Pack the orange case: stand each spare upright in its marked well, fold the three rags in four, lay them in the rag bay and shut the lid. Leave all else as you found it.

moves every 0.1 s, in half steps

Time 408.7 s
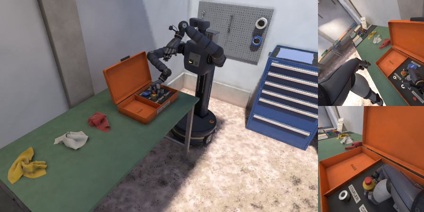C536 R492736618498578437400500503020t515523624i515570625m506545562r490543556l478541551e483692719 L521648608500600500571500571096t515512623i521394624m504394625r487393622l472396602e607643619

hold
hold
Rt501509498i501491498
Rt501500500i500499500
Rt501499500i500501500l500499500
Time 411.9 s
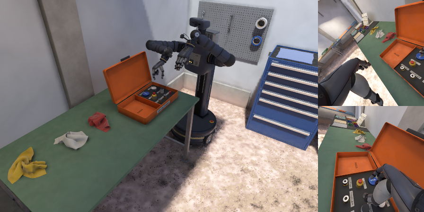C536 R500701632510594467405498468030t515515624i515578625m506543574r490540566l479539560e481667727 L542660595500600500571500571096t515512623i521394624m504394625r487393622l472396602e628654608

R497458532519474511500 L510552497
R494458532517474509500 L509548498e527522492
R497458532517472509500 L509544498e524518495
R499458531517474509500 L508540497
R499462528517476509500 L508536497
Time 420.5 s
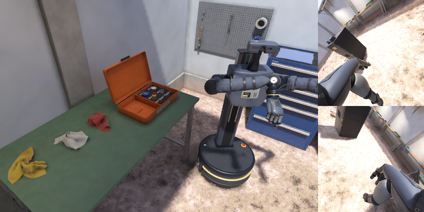C536 R653682463500600500499500400030t515515624i515578625m506543574r490540566l479539560e580655516 L725682457500600501501499600096t515512623i521394624m504394625r487393622l472396602e784665534

B560498469
B557498470
B554498473
B550498475
B546499477
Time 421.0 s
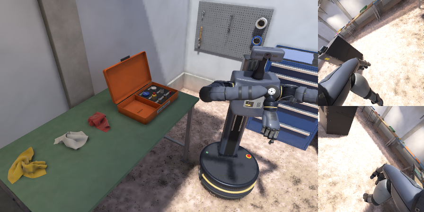C536 R636682436500600500488500401030t515515624i515578625m506543574r490540566l479539560e569655496 L707682423500600501512499599096t515512623i521394624m504394625r487393622l472396602e773665492

B542499480
B538499481
B533499483
R501498502 L501498502 B528499486
L502498503 B523499489
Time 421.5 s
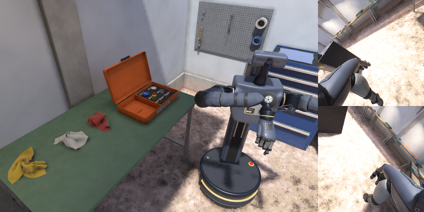C536 R625682420500600500481500402030t515515624i515578625m506543574r490540566l479539560e561655484 L695682402500600501518499598096t515512623i521394624m504394625r487393622l472396602e765665465

R502498503 B518499492
B513499495
B508499497
B504500497
B504499496
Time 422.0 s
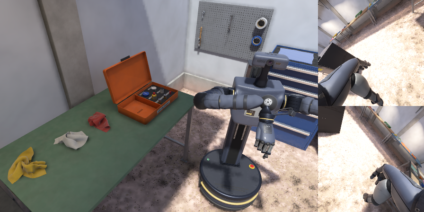C536 R622682416500600500480500402030t515515624i515578625m506543574r490540566l479539560e559655479 L692681397500600500520500598096t515512623i521394624m504394625r487393622l472396602e762665457

B509499493
B516499490
B522499489
B528499488
B535499486
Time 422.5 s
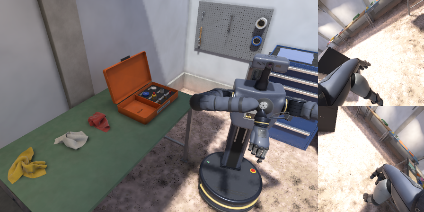C536 R612681408499600500475499403030t515515624i515578625m506543574r490540566l479539560e554656475 L681681385500600500525500597096t515512623i521394624m504394625r487393622l472396602e755665443

B541499483
B546499479
B551499476
B556499473
R497500500e498494504 L497500500 B560499471
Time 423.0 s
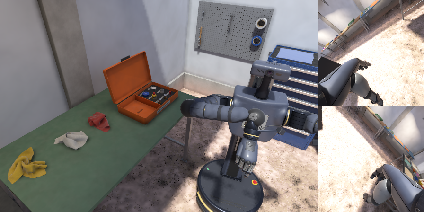C536 R591681387499600500465499406030t515515624i515578625m506543574r490540566l479539560e540655461 L658681358500600500535500594096t515512623i521394624m504394625r487393622l472396602e738665410

B563499468
B566499465
B569498462
B572498460
B573498460
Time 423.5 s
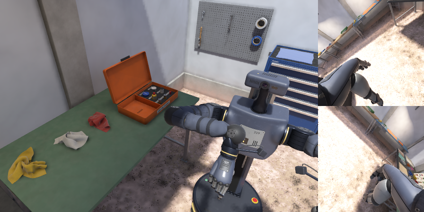C536 R559681363499600500452499412030t515515624i515578625m506543574r490540566l479539560e520655444 L621681324500600500547500588096t515512623i521394624m504394625r487393622l472396602e709665366

L497500500 B574498459
B574497457
B574497458
B573497460
B572498461
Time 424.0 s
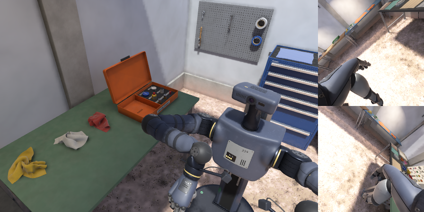C536 R521682343499600500439500421030t515515624i515578625m506543574r490540566l479539560e494655429 L575681295500600500560500580096t515512623i521394624m504394625r487393622l472396602e669665323

B569498461
B566498462
B563498463
B560498466
B556498468
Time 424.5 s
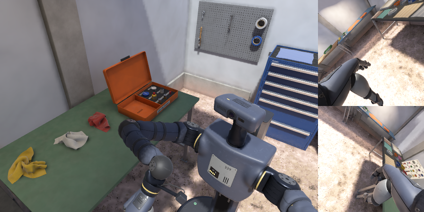C536 R486682331500600500429500429030t515515624i515578625m506543574r490540566l479539560e470655419 L533681276500600500571499571096t515512623i521394624m504394625r487393622l472396602e628665290

B551498472
B546499475
L504498502 B540499479
B534499481
B528499484
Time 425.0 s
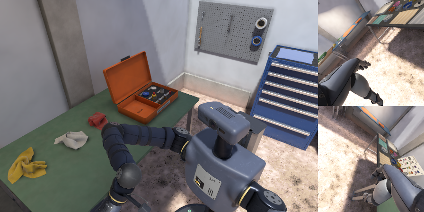C536 R462682325500600500423500436030t515515624i515578625m506543574r490540566l479539560e453655415 L505682266500600500577499564096t515512623i521394624m504394625r487393622l472396602e599665271

R504498502 B522499488
L504498502 B515499492
B509500496
hold
hold
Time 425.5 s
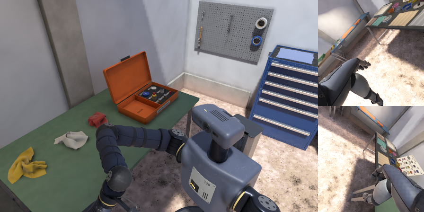C536 R457682323500600500422500437030t515515624i515578625m506543574r490540566l479539560e448655413 L498682264500600500578500563096t515512623i521394624m504394625r487393622l472396602e590665266

hold
hold
hold
hold
hold
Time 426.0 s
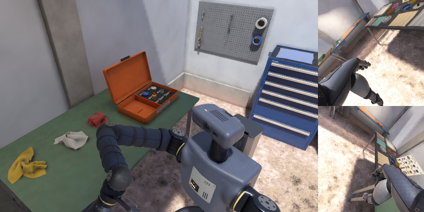C536 R456681324499600500422500437030t515515624i515578625m506543574r490540566l479539560e448655413 L498681264500600500578500563096t515512623i521394624m504394625r487393622l472396602e590665266

hold
B501500497
B502500491
B504500482
B507500474
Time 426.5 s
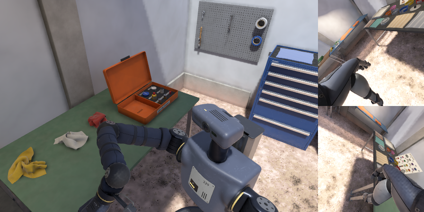C536 R453681327499600500420499440030t515515624i515578625m506543574r490540566l479539560e448655416 L492681266500600500580500560096t515512623i521394624m504394625r487393622l472396602e586665265

R497500502 L497500502 B509500466
B511500459
L497500502 B512499451
R500500503 B514499444
B515499439
